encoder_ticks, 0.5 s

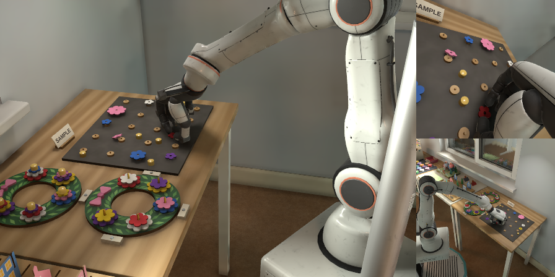R joints -9 4 121 -36 25 35, 616 69 7, 1 0 -100, 99 -15 1, 12, tips 24 42 154, 25 89 157, 9 62 105, -14 57 94, -30 56 84. Torso joints 271. Base. Camera -297 754 683, 64 -57 -52, -67 -74 -2
1946,2096,3422,1643,2331,2449,12,24,42,154,25,89,157,9,62,105,-14,57,94,-30,56,84,271,0,0,2048

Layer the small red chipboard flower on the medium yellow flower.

1945,2095,3422,1643,2331,2450,9,24,43,154,25,86,156,9,62,102,-14,57,91,-30,56,82,271,0,0,2048
